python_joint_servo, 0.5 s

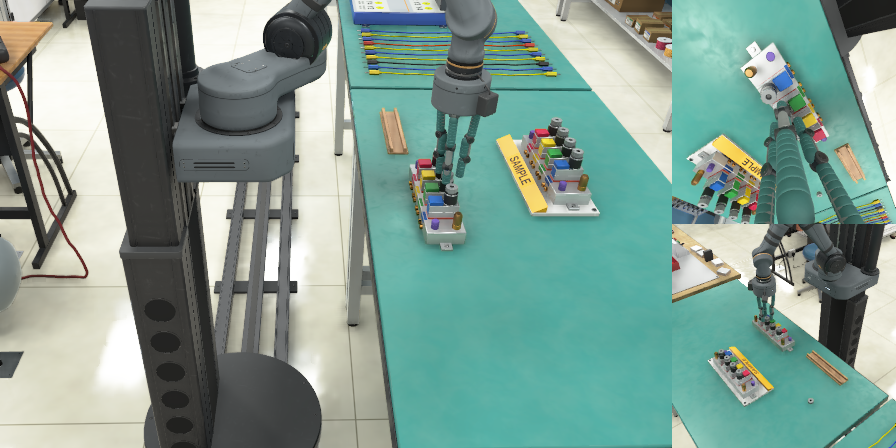R joints -48 67 25 123 -11 38 53, 453 11 101, 0 -1 -100, -99 -15 1, 30. Torso joints 800. Base. Camera 165 -1079 759, 5 81 -58, 100 -5 3
arm.servo_j([-0.835, 1.177, 0.430, 2.144, -0.189, 0.660, 0.930])
arm.gripper.move(0.030)
torso.move(0.800)
base.move(0.000, 0.000, 0.000)

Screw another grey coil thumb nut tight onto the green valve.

arm.servo_j([-0.767, 1.100, 0.407, 2.190, -0.171, 0.630, -0.170])
